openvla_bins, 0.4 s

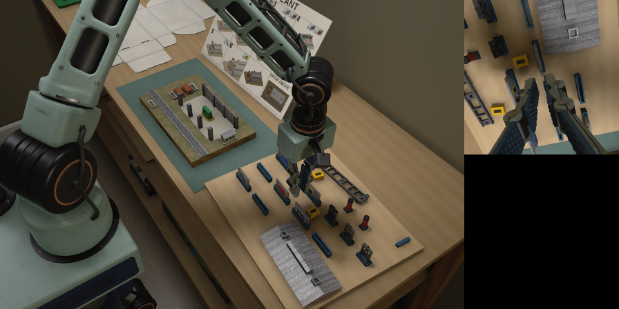R 145 67 970, 3 68 73, -87 37 -31, 12. Base. Camera 871, -2 -68 -73

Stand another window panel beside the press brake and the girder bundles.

135 146 128 128 128 128 22 128 128 128
